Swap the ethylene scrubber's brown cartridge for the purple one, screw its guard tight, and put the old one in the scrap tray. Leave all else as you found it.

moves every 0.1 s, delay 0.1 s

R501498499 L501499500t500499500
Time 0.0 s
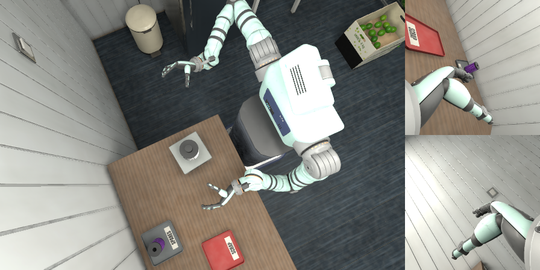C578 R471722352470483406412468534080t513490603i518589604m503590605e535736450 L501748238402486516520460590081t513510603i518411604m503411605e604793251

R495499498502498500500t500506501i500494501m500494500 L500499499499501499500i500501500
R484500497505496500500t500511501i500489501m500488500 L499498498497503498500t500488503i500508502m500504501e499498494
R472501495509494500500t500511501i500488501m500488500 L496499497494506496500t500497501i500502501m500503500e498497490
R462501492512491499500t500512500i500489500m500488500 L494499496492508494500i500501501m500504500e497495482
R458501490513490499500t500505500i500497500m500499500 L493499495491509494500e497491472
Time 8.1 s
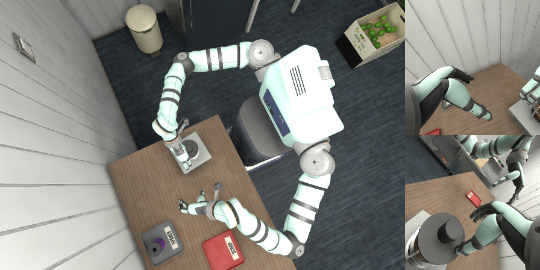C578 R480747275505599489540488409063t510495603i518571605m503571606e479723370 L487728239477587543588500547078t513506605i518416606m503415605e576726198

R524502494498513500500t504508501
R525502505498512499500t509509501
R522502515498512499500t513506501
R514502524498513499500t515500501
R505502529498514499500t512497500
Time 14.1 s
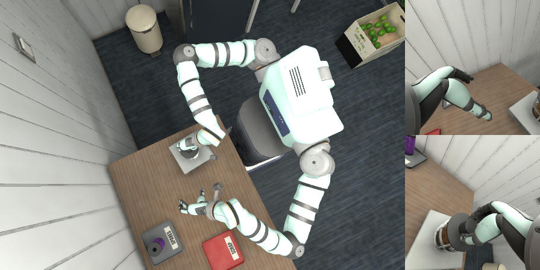C578 R482746286501600500401501490029t513517605i518559606m503558606e484692360 L488728238477587543588500547078t513506605i518416606m503415605e576726198

R501499502500499500500t501515496i499491497m500495497
R501500501500498501500t502525492i499484495m500491496
R501499501500493501500t502528490i499482494m500490496
R501499502500485500500t503530489i500481493m501489496
R500499501500474500500t502529490
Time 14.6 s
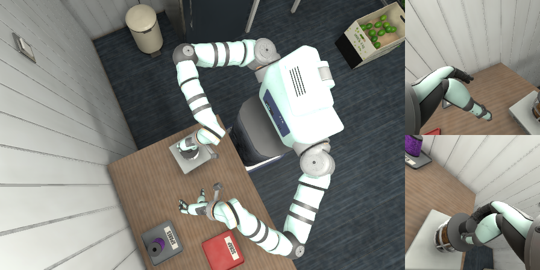C578 R483746286500600500402500481026t513519604i517558605m503557605e483693362 L488728238477587544588500547078t513506605i518416606m503415605e576726198

R500499501500464500500m501489496
R501499501499457500500
R501499502499453500500e495542531
R501499502500451500500
R500500502500450500500
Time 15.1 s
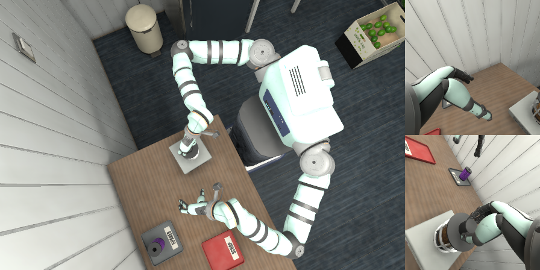C578 R483746286501600500442501418026t514519604i520558605m503557605e479710376 L487728238477587543588500547078t513506605i518416606m503415605e576726198

R500500502499450500500
R500499502499451500500
R500499501499454500500e500518487
R500499501500459499500
R500498501500469499500
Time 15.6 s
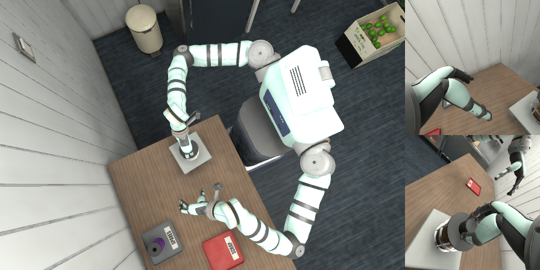C578 R483746286500600500529500404026t514519604i520558605m503557605e479723379 L488728238477587543588500547078t513506605i518416606m503415605e576726198

R500497501500478500500
R501496501500486500500
R500496501500492500500
R500496501500496500500
R501497501
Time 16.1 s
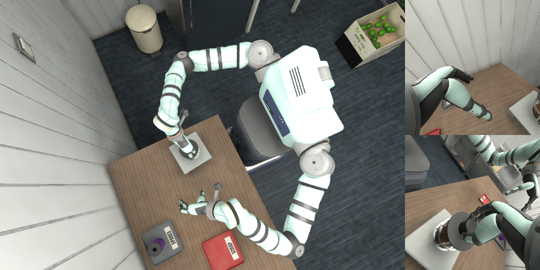C578 R482745286500600499557499418026t514519604i520558605m503557605e479724372 L488728238477587543588500547078t513506605i518416606m503415605e576726198

hold
hold
R501488501
R501476502
R501467502
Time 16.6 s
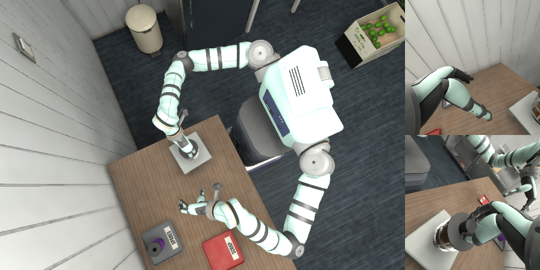C578 R482741286500600499558499418025t513519604i520558605m503557605e479723372 L487728238477587543588500547078t513506605i518416606m503415605e576726198

R501461501
R501459501
R500459501 L502498503
R492461500498501502500 L502500513
R482466499495503504500 L503501525
